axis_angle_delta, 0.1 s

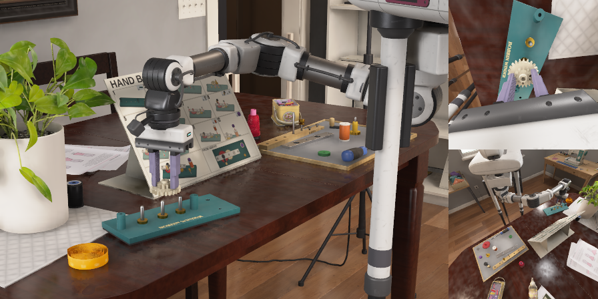R 283 579 96, 1 1 -100, 70 72 1, 32. Base. Camera -1139 999 583, 90 -35 -27, -37 -93 -1

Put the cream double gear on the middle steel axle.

position: -0.2 0.7 -0.2; rotation: 0.40 -0.05 0.92 0.8; gripper: 0.1
base: 0.0 0.0 0.0
